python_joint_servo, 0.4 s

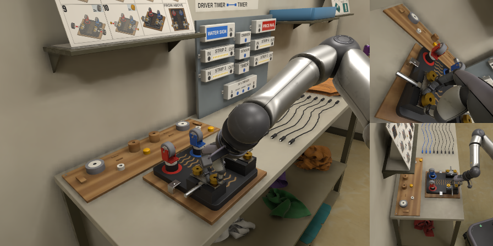R joints 142 61 43 140 -110 -87 113, 400 -198 75, 0 -1 -100, 76 -64 1, 13, tips 1 26 102, 19 48 104, 7 56 105, -9 36 47. Torso joints 703. Base. Camera 247 249 426, 40 -82 -40, -91 -42 -5
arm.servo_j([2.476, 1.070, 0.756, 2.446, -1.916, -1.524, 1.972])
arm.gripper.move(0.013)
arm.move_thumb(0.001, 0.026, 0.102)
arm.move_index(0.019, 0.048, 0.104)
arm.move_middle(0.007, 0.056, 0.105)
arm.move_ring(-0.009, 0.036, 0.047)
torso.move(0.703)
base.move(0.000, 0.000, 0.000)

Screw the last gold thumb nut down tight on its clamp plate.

arm.servo_j([2.419, 0.892, 0.805, 2.338, -1.709, -1.664, 2.351])
arm.gripper.move(0.000)
arm.move_thumb(0.018, 0.061, 0.086)
arm.move_index(0.017, 0.030, 0.096)
arm.move_middle(0.004, 0.032, 0.094)
base.move(0.000, 0.000, -0.001)
